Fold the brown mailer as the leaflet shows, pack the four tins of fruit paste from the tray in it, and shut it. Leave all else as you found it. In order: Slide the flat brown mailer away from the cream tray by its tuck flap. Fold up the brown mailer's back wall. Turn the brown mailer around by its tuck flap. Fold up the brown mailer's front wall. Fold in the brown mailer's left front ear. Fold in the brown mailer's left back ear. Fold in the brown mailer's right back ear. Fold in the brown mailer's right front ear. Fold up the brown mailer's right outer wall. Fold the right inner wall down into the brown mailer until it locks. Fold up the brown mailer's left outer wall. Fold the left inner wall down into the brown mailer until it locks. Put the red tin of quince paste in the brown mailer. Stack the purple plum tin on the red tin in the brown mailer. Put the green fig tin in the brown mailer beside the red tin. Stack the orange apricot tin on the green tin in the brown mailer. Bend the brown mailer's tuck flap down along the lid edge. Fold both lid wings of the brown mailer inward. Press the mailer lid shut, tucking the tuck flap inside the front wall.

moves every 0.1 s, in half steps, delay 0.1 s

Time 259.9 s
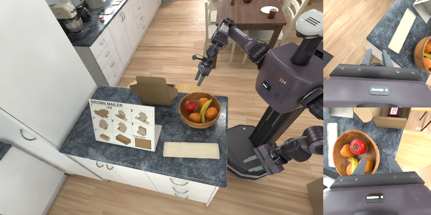C552 R536704454461589475489523597064e589657540 L579704316447585502466476591030e688664301

B460443549
B460443549
B459443549
B460444548
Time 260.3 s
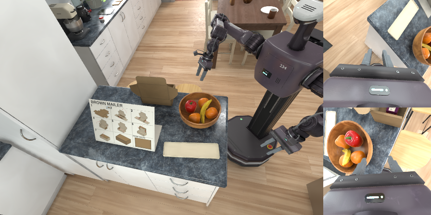C552 R540704465465589469475523594064e580657558 L604704335447585494453476585030e714664335

B461446546
B463449544
B465451542
B468455539
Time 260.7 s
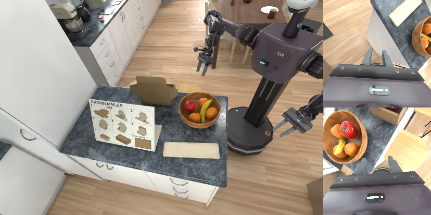C552 R543704477471589464460523589064e570657573 L626704358449585486440476577030e733664371

B471459535
B474464531
B477469526
B481475522
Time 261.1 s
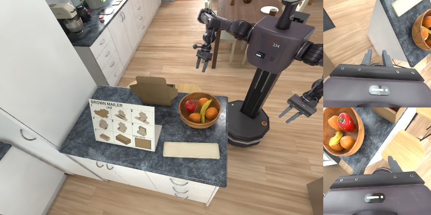C552 R544704484474589462453523585064e561657582 L637704373450585481434477571030e743664397

B485481517
B489486512
B494492507
B498496504
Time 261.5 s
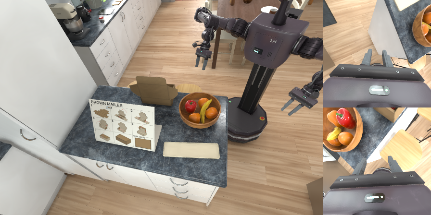C552 R544704488476589460449523583064e558657586 L643704381451585479430476568030e746664408

B496494506
B491486513
B486476522
B482467530
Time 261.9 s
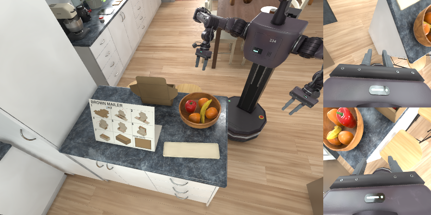C552 R544704487477589460445522581064e553657588 L647705385452585478428476565030e749664418

B477460536
B474454541
B472448546
B470444551
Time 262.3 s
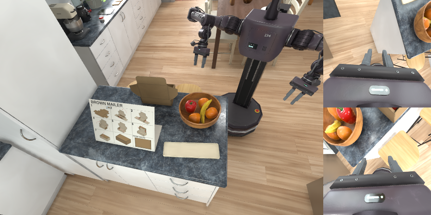C552 R542704494482589457437523574064e539657594 L655704403454585472421476557030e754664449

B469443553
B469442553
B469442552
B469443552
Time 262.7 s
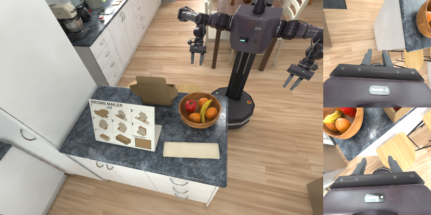C552 R538704500489589455426523563064e518657599 L664704429459585465413476544030e754664491

B471446549
B473451545
B476457540
B479463534
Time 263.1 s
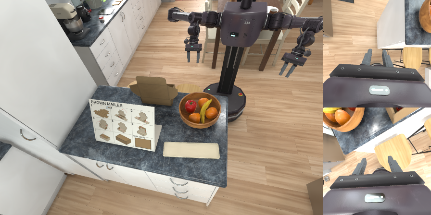C552 R533704506496589454418523552064e501657600 L668704453465585460408477530030e749664527

B483471527
B488479519
B493488511
B498495504
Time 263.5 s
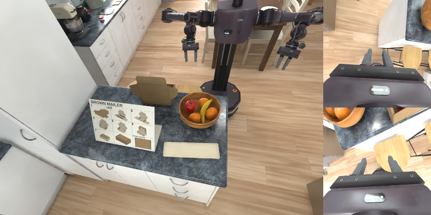C552 R530704509499589454414523546064e492657600 L669704466468585457406477523030e745664542

B500495500
B501489500
B501480500
B501471500
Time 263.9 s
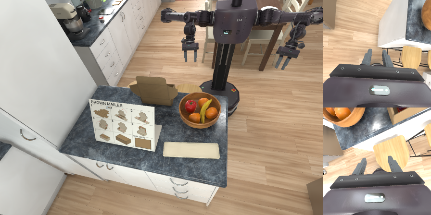C552 R529704508499589454414522545064e488657601 L668705466468585457406476523030e741664543

B501464500
B501458500
B502453500
B503448500
